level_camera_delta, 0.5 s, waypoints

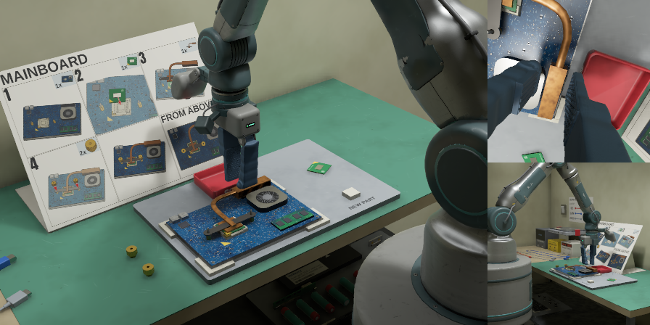R -51 644 1098, -1 100 0, -56 -1 83, 30. Camera 710, -3 49 87, 100 5 0

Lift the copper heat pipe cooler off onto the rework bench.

R503525497503501501496
